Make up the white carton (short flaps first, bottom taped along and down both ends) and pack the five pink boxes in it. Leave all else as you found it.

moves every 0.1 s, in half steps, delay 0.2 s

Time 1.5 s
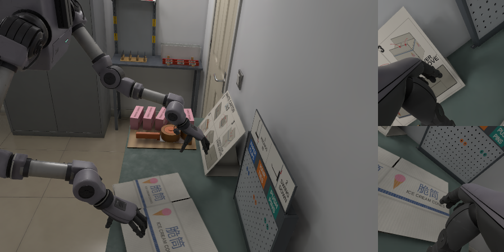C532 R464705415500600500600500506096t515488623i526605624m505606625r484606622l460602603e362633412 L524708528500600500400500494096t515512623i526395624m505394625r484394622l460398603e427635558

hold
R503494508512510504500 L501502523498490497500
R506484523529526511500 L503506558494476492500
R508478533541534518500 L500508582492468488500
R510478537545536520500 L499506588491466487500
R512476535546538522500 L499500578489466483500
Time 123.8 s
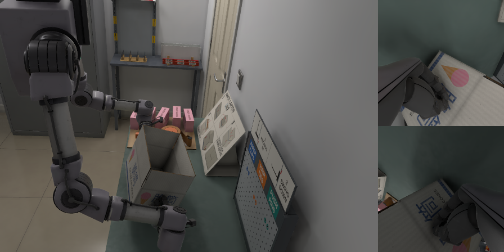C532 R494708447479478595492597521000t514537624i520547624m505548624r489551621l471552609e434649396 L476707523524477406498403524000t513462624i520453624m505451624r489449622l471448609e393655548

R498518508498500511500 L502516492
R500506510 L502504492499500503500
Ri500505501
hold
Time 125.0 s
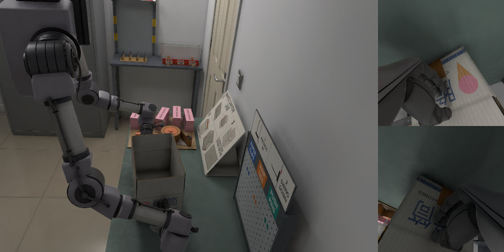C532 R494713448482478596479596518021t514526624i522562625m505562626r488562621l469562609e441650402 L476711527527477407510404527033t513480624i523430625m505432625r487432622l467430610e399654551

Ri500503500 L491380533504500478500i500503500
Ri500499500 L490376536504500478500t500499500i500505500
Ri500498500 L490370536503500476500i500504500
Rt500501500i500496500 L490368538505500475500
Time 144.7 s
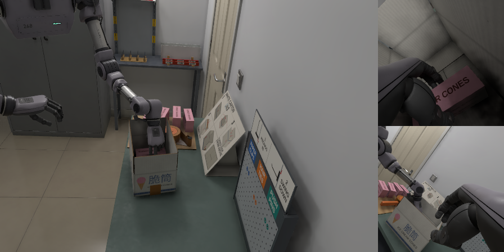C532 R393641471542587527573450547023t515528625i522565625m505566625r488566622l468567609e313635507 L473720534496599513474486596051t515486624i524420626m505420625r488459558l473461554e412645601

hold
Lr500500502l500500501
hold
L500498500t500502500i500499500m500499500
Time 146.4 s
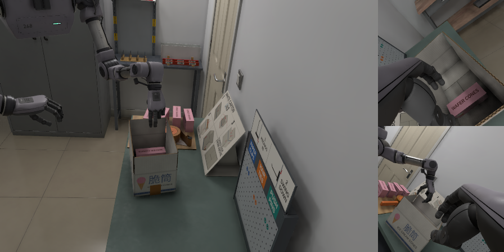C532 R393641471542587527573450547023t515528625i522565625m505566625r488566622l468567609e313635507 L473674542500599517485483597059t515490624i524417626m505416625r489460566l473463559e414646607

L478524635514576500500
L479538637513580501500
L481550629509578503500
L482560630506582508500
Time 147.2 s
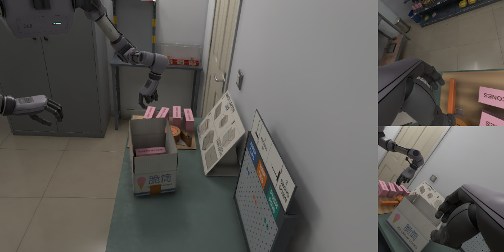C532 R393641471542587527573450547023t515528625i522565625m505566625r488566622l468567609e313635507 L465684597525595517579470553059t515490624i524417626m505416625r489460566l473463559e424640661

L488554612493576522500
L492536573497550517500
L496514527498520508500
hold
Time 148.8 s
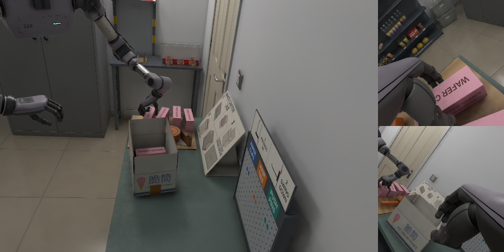C532 R393641471541587527573450547023t515528625i522565625m505566625r488566622l468567609e313635507 L462719625514599499599486492059t515490624i524417626m505416625r489460566l473463559e418642663

hold
Lt500497500i500501500m500502500
Lt500494500i500505500m500505500
Lt500490500i499508500m500508500
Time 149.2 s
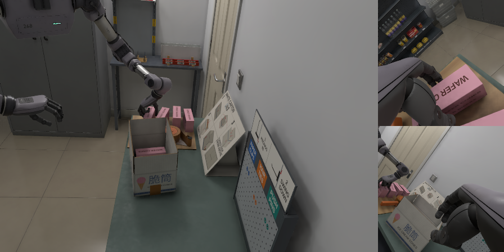C532 R393641471542587527573450547023t515528625i522565625m505566625r488566622l468567609e313635507 L462720625514599499599486492059t515490624i524417626m505416625r489460566l473463559e417643662

Lt500489500i499510500m500510500
Lt500499500i500500499m500500499
Lt501497499i500500499m500500499r500500498l500500498
Lt501496499r500500497
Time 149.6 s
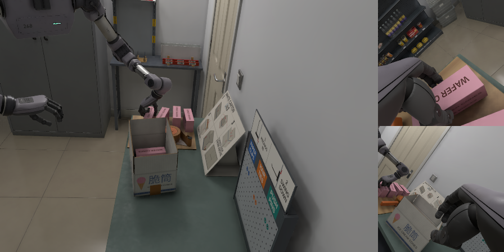C532 R393641471542587527573450547023t515528625i522565625m505566625r488566622l468567609e313635507 L462720625514599499599486492044t515483624i523424626m505423625r489460566l473463559e417643662

Lt501493499i500504500m500504500l500500497
Lt500495500r500500497
Lt500495500i500505500r500500497l500500498
Lt500494500m500504500l500500498
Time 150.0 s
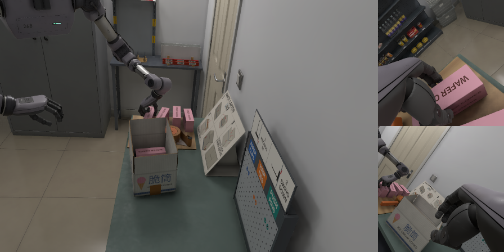C532 R393641471542587527573450547023t515528625i522565625m505566625r488566622l468567609e313635507 L462720625514599499599486492044t515482624i523422625m505422625r489460563l473463557e417643662

Lt500493499r500500497l500500498
Ll500500498
hold
Lr500499499l500499499
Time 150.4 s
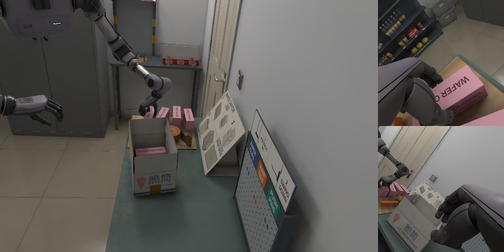C532 R393641471542587527573450547023t515528625i522565625m505566625r488566622l468567609e313635507 L462720625514599499599486492043t515482624i523424625m505424625r489460560l473463555e417643662

L500498500
L500484500
L500460500m500504499r500499499l500499499
L503422501
L503390501500498500500
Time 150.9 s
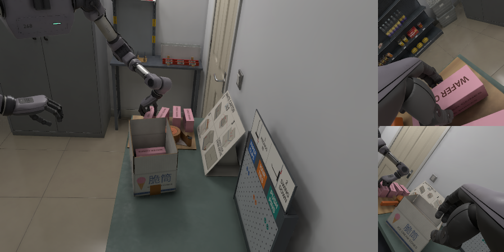C532 R393641471541587527573450547023t515528625i522565625m505566625r488566622l468567609e313635507 L462718625514599499599486492043t515482624i523424625m505423626r488459558l473462553e418642663

L503376491499484498500
L504378473498468497500
L506392445496454498500
L509406417497444499500
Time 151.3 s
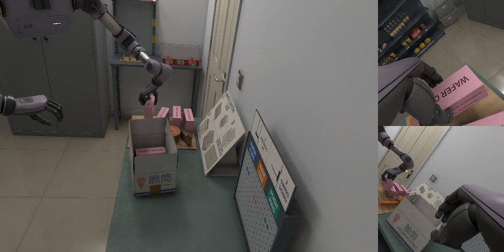C532 R393641471542587527573450547023t515528625i522565625m505566625r488566622l468567609e313635507 L462701624515599499599485493043t515482624i523424625m505424625r488458557l473461552e427629677

L513428397497440499500
L516438388499440498500
L518440384502438499500
L516442385503438498500
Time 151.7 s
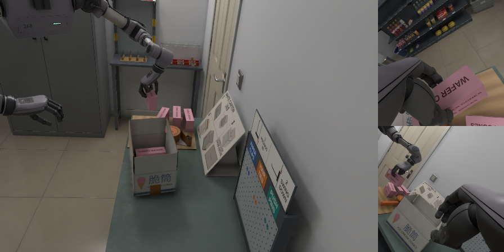C532 R393641471542587527573450547023t515528625i522565625m505566625r488566622l468567609e313635507 L464677608517598505593482533043t515482624i523424625m505424625r488458557l473461552e437618678

L518448384503438498500
L519458381502440499500
L519472378501440502500
L521488377499440503500
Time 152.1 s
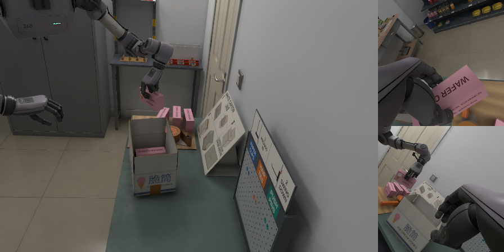C532 R393641471541587527573450547023t515528625i522565625m505566625r488566622l468567609e313635507 L468665584514598514568480571043t515482624i523424625m505424625r488458557l473461552e435635654

L520498373497440502500
L520502376494442502500
L521504375497440499500
L523504376499442496500
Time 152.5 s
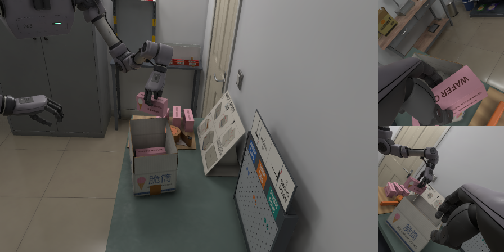C532 R393641471541587527573450547023t515528625i522565625m505566625r488566622l468567609e313635507 L472661557504598518531482593043t515482624i523424625m505424625r488458557l473461552e428643621

L520504376497444492500
L516506385494448492500
L511506427497468495500
L506504474499490496500
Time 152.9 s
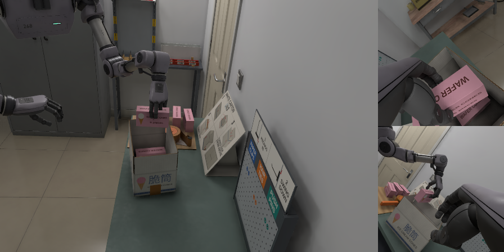C532 R393641471542587527573450547023t515528625i522565625m505566625r488566622l468567609e313635507 L476662530497599516488484598043t515482624i523424625m505424625r488458557l473461552e420638594

hold
hold
hold
L501500502
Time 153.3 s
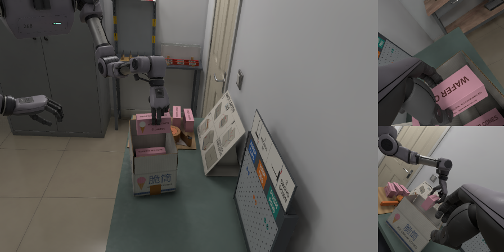C532 R393641471542587527573450547023t515528625i522565625m505566625r488566622l468567609e313635507 L477662520497599514474485596043t515482624i523424625m505424625r488458557l473461552e417635587

hold
L501500502
L501500502500498500500
L501500502
hold
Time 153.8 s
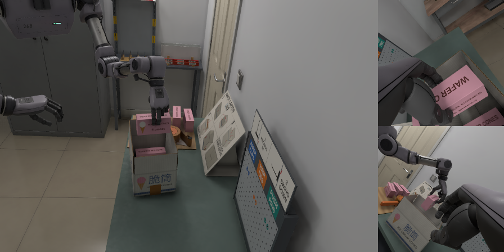C532 R393641471542587527573450547023t515528625i522565625m505566625r488566622l468567609e313635507 L477662521497599514475486596043t515482624i523424625m505424625r488458557l473461552e417635587

hold
L500542500
L499586498
L497606499
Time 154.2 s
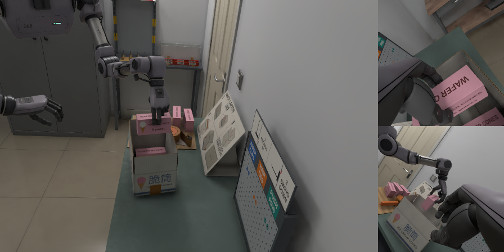C532 R393641471542587527573450547023t515528625i522565625m505566625r488566622l468567609e313635507 L477663521497599514474486595043t515482624i523424625m505424625r488458557l473461552e417636587

L498604497
L499598498
L497598499
L500590500
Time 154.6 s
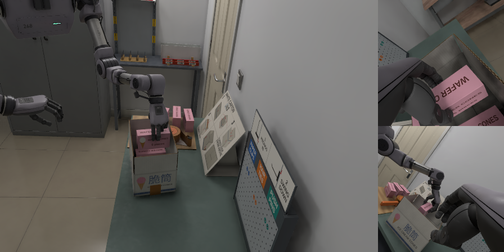C532 R393641471542587527573450547023t515528625i522565625m505566625r488566622l468567609e313635507 L477685520497599514474485595043t515482624i523424625m505424625r488458557l473461552e415638590

L502580499
L502578499
L498572504
L496544519
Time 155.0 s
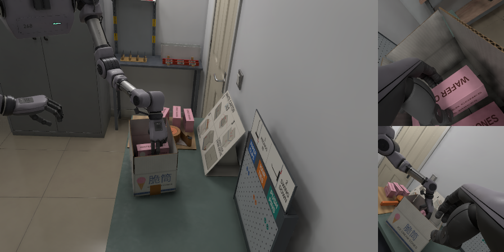C532 R393641471542587527573450547023t515528625i522565625m505566625r488566622l468567609e313635507 L477704520497599514474485595043t515482624i523424625m505424625r488458557l473461552e415638589

L493514536
L490502543
L489502544
L489502544
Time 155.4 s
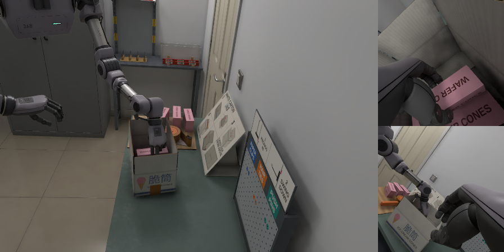C532 R393641471542587527573450547023t515528625i522565625m505566625r488566622l468567609e313635507 L476712525497599514474486595043t515482624i523424625m505424625r488458557l473461552e415639592

L489502541
L495502528
L498500508
L502500489
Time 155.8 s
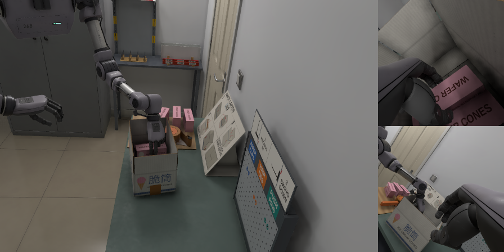C532 R393641471541587527573450547023t515528625i522565625m505566625r488566622l468567609e313635507 L474712534497599514474486595043t515482624i523424625m505424625r488458557l473461552e411645601

L504500478
L506500474
L506500477
L505498487
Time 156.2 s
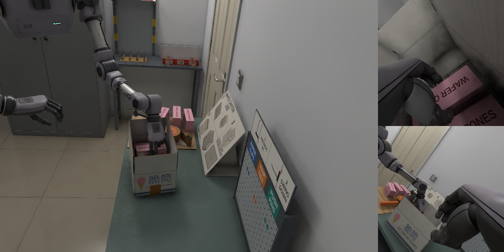C532 R393641471541587527573450547023t515528625i522565625m505566625r488566622l468567609e313635507 L474713532497599514474486595043t515482624i523424625m505424625r488458557l473461552e411645600

hold
L500500500
hold
hold
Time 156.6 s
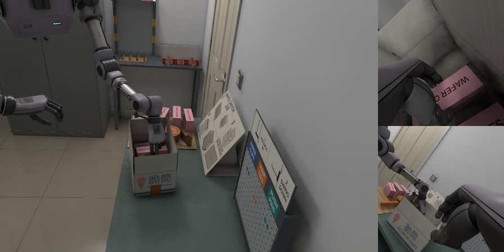C532 R393641471542587527573450547023t515528625i522565625m505566625r488566622l468567609e313635507 L475712529497599514474486595043t515482624i523424625m505424625r488458557l473461552e413643597

hold
hold
L499498498
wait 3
L502514499
L501526497
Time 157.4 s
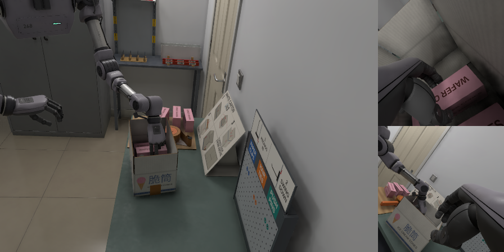C532 R393641471542587527573450547023t515528625i522565625m505566625r488566622l468567609e313635507 L475713529497599514474486595043t515482624i523424625m505424625r488458557l473461552e413643597

L500532500
L498530501
L500518500
hold
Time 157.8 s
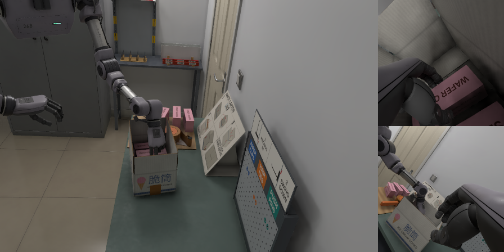C532 R393641471542587527573450547023t515528625i522565625m505566625r488566622l468567609e313635507 L475717529497599514474485595043t515482624i523424625m505424625r488458557l473461552e414642595

hold
hold
Lt501495500i500503500m500503499
Lt500498500i500501500m500501500
Lt500501500i500499500m500499500
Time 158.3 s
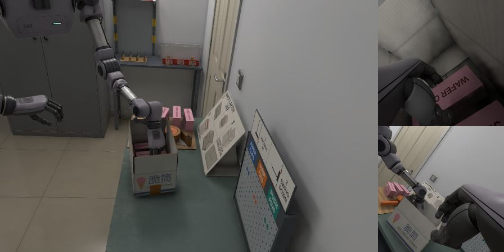C532 R393641471542587527573450547023t515528625i522565625m505566625r488566622l468567609e313635507 L475720529497599514474486595043t515482624i523424625m505424625r488458557l473461552e414641594

hold
Lt500501500i500499500m500499500
Lt500501500i500499500m500499500
Lt500503500i500497500m500497500
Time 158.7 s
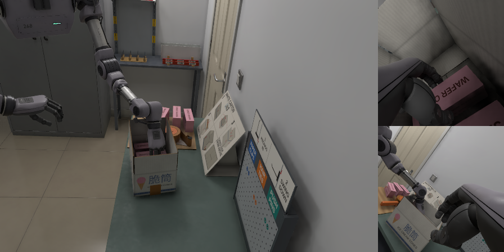C532 R393641471542587527573450547023t515528625i522565625m505566625r488566622l468567609e313635507 L475720529497599514474486595046t515483624i523422625m505422626r488458557l473461552e414641594

hold
hold
hold
hold
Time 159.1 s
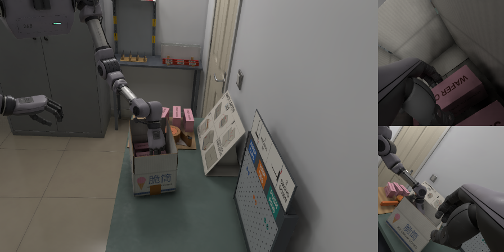C532 R393641471542587527573450547023t515528625i522565625m505566625r488566622l468567609e313635507 L475719529497599514474486595051t514486624i524420625m505420626r488458557l473461552e414641594

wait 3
L500478500t500503500i500497500m500497500r500501502l500500501
L500456500t500504500i500496500r500501505l500501504
L500440500r500501505l500501505
L500428500i500499500r500501505l500501505
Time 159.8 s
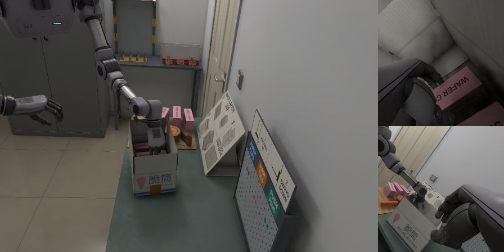C532 R393641471542587527573450547023t515528625i522565625m505566625r488566622l468567609e313635507 L475716529497599514474486595055t514487624i524418625m505418626r488459558l473461553e414642595

L500418500r500501504
L500404500l500500502
L500388500r500500502l500500501
L498380504501502502500
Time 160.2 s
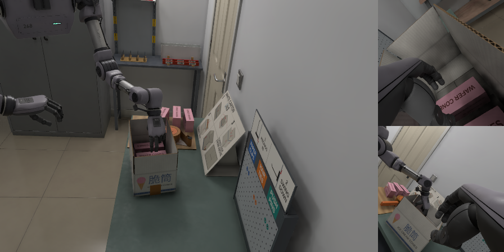C532 R393641471541587527573450547023t515528625i522565625m505566625r488566622l468567609e313635507 L475703529497599514474486595059t514490624i524416625m505416626r489460564l473462558e411644598

L495382528506512501500
L493402561512526504500
L489446594516540506500
L487480617516548506500
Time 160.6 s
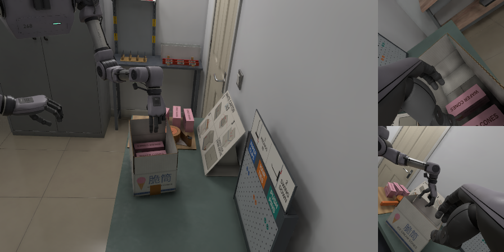C532 R393641471542587527573450547023t515528625i522565625m505566625r488566622l468567609e313635507 L474675533498599516479484597059t514490624i524416625m505416626r489460566l473462559e412644598

L485502631514554507500
L484508629513556508500
L484516629509558510500
L485526631508558512500
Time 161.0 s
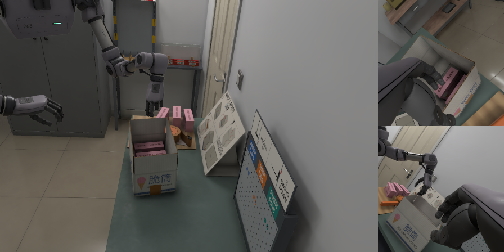C532 R393641471542587527573450547023t515528625i522565625m505566625r488566622l468567609e313635507 L471671558503596526515473595059t514490624i524416625m505416626r489460566l473462559e420646615

L486536633503560512500
L486542630498560516500
L487544627495560518500
L486546630492562517500
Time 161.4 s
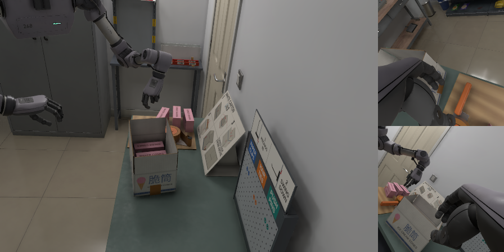C532 R393641471542587527573450547023t515528625i522565625m505566625r488566622l468567609e313635507 L468675582508596528551471581059t514490624i524416625m505416626r489460566l473462559e427643644

L488546629489560519500
L488546629488560522500
L490544628485558524500
L488544629482558527500
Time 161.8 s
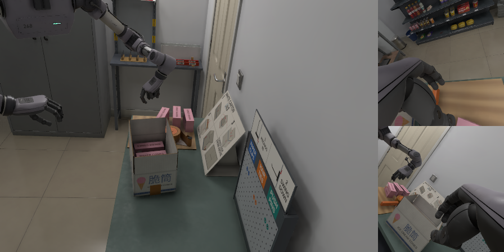C532 R393641471542587527573450547023t515528625i522565625m505566625r488566622l468567609e313635507 L465685609507598520584483551059t514490624i524416625m505416626r489460566l473462559e433629670

L490542628479556526500
L491540619477552527500
L496526573486532519500
hold
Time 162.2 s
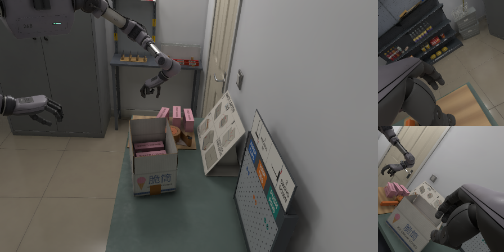C532 R393641471542587527573450547023t515528625i522565625m505566625r488566622l468567609e313635507 L462694636494600506599505511059t514490624i524416625m505416626r489460566l473462559e434618682

L500502500
hold
B500501499
B503506489
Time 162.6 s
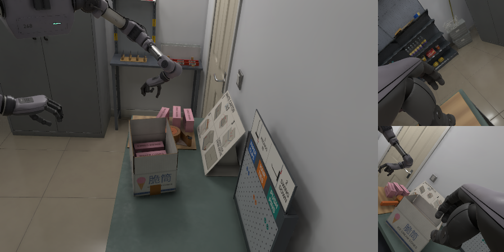C532 R393641471542587527573450547023t515528625i522565625m505566625r488566622l468567609e313635507 L461698645486599501599514496059t514490624i524416625m505416626r489460566l473462559e433618682

B509514472
B514522456
B517526449
B515524454
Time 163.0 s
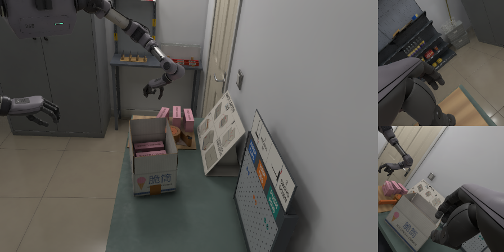C532 R391641470542587526575450544023t515528625i522565625m505566625r488566622l468567609e313635508 L465698641486599501599514493059t514490624i524416625m505416626r489460566l473462559e439618679

B510515470
hold
hold
hold
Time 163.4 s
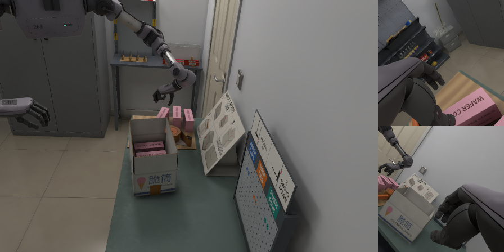C532 R384641464546587520580450534023t515528625i522565625m505566625r488566622l468567609e312635513 L481698624487599503597513480059t514490624i524416625m505416626r489460566l473462559e459619665

hold
hold
hold
L504536502
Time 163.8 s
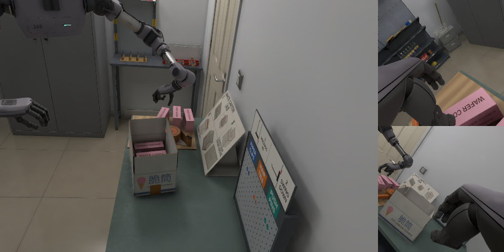C532 R384641464545587520580450534023t515528625i522565625m505566625r488566622l468567609e312635513 L480698625487599503597513480059t514490624i524416625m505416626r489460566l473462559e459619665

L507570503
L499572498
L502554499
L503542501
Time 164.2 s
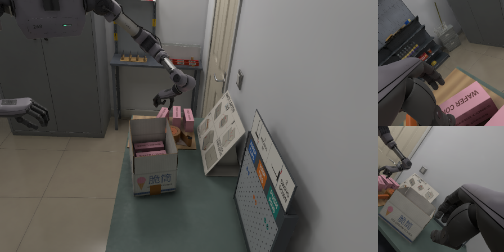C532 R384641464545587520580450534023t515528625i522565625m505566625r488566622l468567609e312635513 L481707625486599503597514481059t514490624i524416625m505416626r489460566l473462559e455626661

L500538500
L498536501
L500532500
L500520500
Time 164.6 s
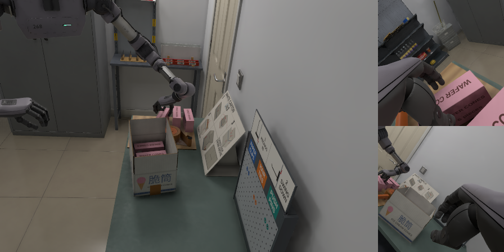C532 R384641464545587520580450534023t515528625i522565625m505566625r488566622l468567609e312635513 L481716625486599503597514480059t514490624i524416625m505416626r489460566l473462559e451634652

L500506500
hold
hold
Lt501498500i500501500m500502500
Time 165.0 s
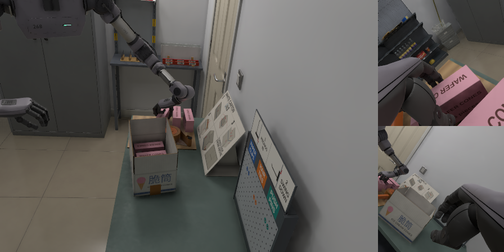C532 R384641464545587520580450534023t515528625i522565625m505566625r488566622l468567609e312635513 L481720625487599503597514480059t514490624i524416625m505416626r489460566l473462559e450636648

Lt501495500i500505500m500506500
Lt500491500i499508500m500509500
Lt500489500i499510500m500510500
Lt500496500i500505500m500501500
Lt500501500i500501500m500501500
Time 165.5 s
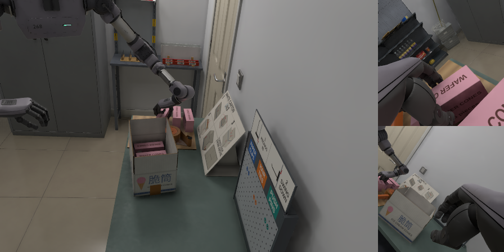C532 R384641464545587520580450534023t515528625i522565625m505566625r488566622l468567609e312635513 L481720625487599503597513480050t515486624i523420626m505421626r489460566l473462559e450636649

Lt500496499i500502499m500503498r500500499
Lt501493499i500503499m500505498r500500497l500500497
hold
Lt501493499i500503500m500504500r500500497
Lr500500497l500500498
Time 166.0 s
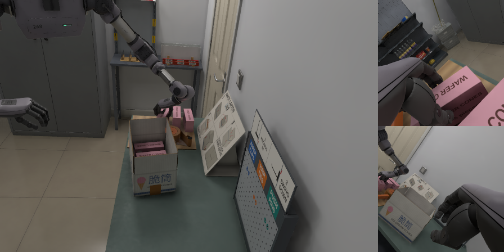C532 R384641464545587520580450534023t515528625i522565625m505566625r488566622l468567609e312635513 L481720625487599503597513480043t515483624i523424625m505425625r489460565l473462559e450636649

Lt500493499l500500498
Lm500504499r500500497l500500498
hold
Lr500499498l500499498
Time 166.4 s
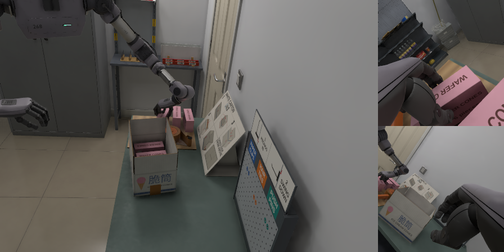C532 R384641464545587520580450534023t515528625i522565625m505566625r488566622l468567609e312635513 L481720625487599503597513480043t515482624i523424625m505425626r489460561l473462555e450636649

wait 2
L500482500r500499499l500499499
L502458499
L504420502
L503386501501498497500
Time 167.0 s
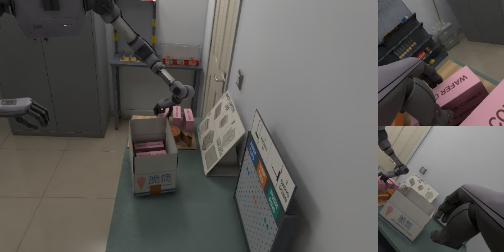C532 R384641464545587520580450534023t515528625i522565625m505566625r488566622l468567609e312635513 L481718625487599503597513480043t515482624i523424625m505425625r488459558l473461553e450636650

L502370489506488491500
L499372469510476483500
L492386435513464477500
L492404409514456474500
